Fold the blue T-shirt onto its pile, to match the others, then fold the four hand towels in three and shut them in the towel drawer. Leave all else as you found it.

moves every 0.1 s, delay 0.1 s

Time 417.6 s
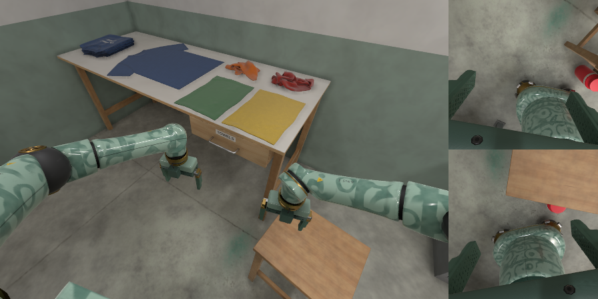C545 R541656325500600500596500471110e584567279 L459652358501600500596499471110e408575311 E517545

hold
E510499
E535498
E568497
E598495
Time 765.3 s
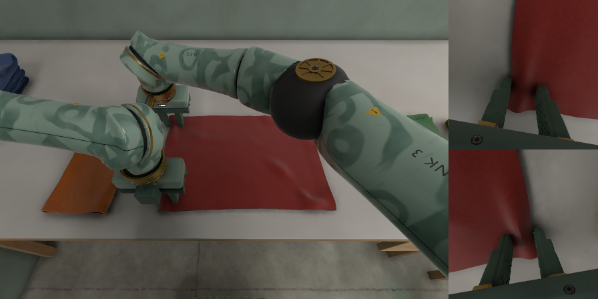C555 R461604349500598520400500500027e521541299 L464605293500600500600500500030e392541294 E500554

hold
R499503500500500500493 L499502500500500500493
hold
R499502499500500501495 L499503499500500500493
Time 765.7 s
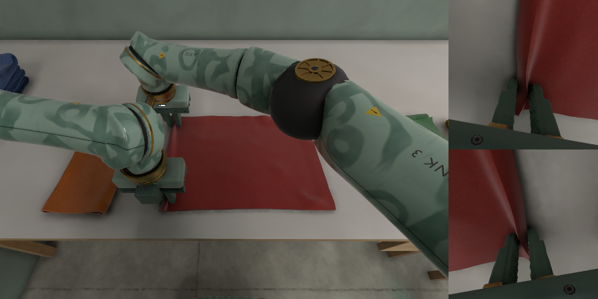C555 R461604349500598520400500500013e520541298 L464605293500600500600500500017e392541294 E500554

hold
R499503500499500500497 L499502500500500501497
hold
R500502500500500500500 L500503500500500500497
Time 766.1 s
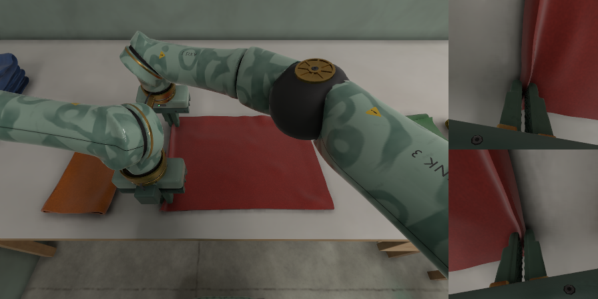C555 R461604349500598520400500500005e520541298 L464605293500600500600500500006e392541294 E500554

hold
R499503500500500500497
hold
hold
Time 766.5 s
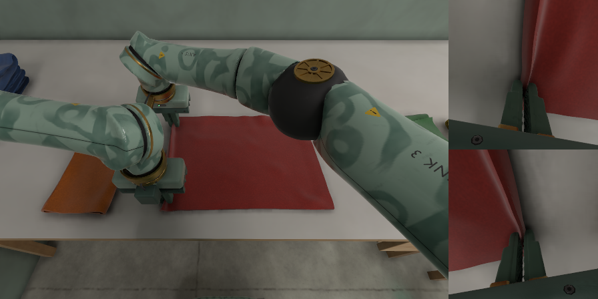C555 R461604349501598520400501500004e520541298 L464605293500600501600500500005e392541294 E500554

R502496500500500502500 L501496499499500502500
R504488500500499503500 L503489500499500503500
R507478500500499505500 L507480500500500505500
R508471499500499506500 L508472499500500506500
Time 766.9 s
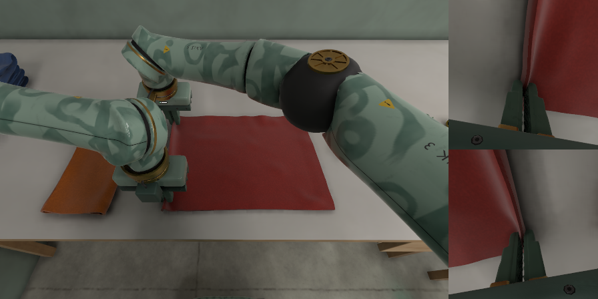C555 R462601349498598520400498499004e524539299 L465602293498600500600502500005e394539294 E500554

R511470499500499506500 L510471499500500506500
R513473499499499506500 L512474500500500506500
R517475500499498506500 L515477499500500506500
R521476500500498507500 L518479500500500507500e533478509
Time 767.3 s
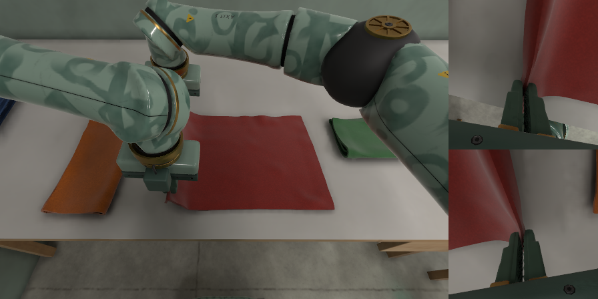C555 R467589349489597520401489498004e536533304 L470591293489599500599511500005e403526299 E500554

R524480499500499507500 L522483499500500507500e536480508
R526485500499499506500 L523487499500500507500e538481506
R528487500499498506500 L524489500500500506500
R529491499500498507500 L525492500500500506500
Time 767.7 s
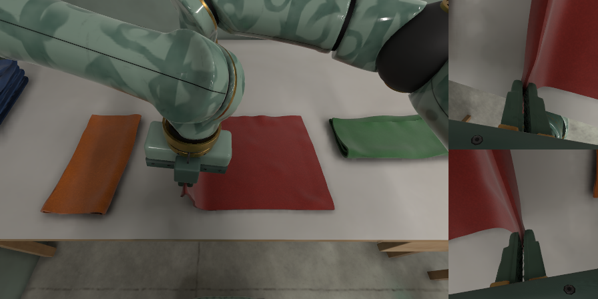C555 R478581349479596520402480496004e552529306 L479584293479598500598521500005e418516302 E500554

R530493500500499507500 L527494500500500506500
R530497499499499506500 L527497499500500506500
R530500499499499506500 L526500499500500507500
R530504500500499507500 L526503500500500507500e540500497
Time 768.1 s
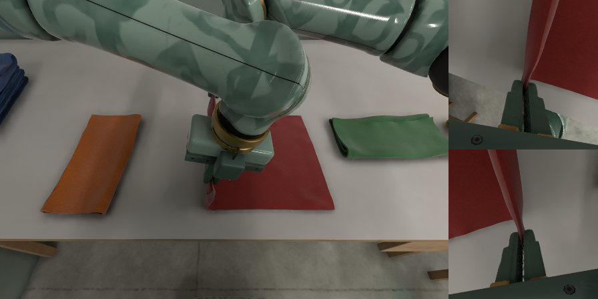C555 R491579349470593519405470494004e569531306 L490582293469595500595531500005e435511302 E500554

R530507500500498507500e535518490 L527506500500500506500e538505497
R528510499500498507500 L525508500500500506500e538507495
R526513499500499507500 L523511500500500506500e537507493
R526515499500499507500 L522513499500500506500e535509492
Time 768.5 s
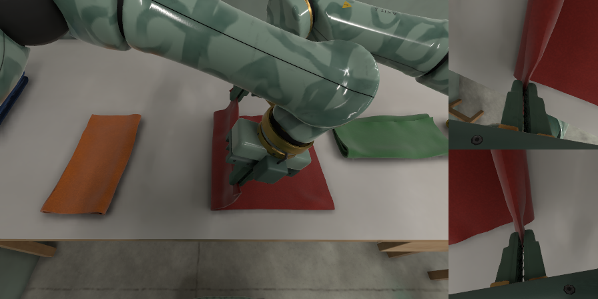C555 R505583349459589518409460492004e588540300 L503586293459591499591541500005e456513300 E500554

R523518499500498507500 L520516499501500507500e534515492
R520522499499498507500 L518519500501500507500e533517491
R515524500499499508500 L514522500500501507500e528522492
R512525499500499508500 L509522499500500508500e518546499
